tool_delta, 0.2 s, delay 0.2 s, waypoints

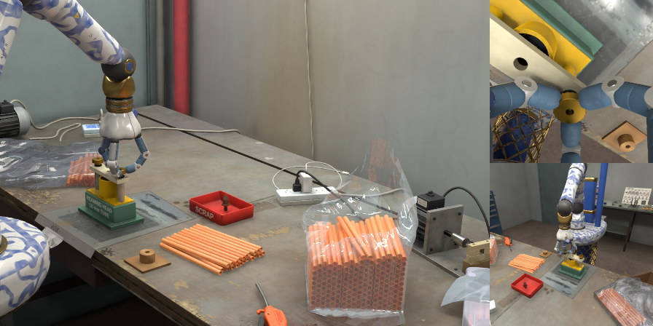R -265 597 1683, 0 100 -1, 77 0 -64, 19, tips 0 -19 132, 15 7 131, -16 9 132. Base. Camera 718, 1 32 95, 100 -2 0

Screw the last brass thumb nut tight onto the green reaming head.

R499501500499500608485t500505498i492499496m508496495 B500500500
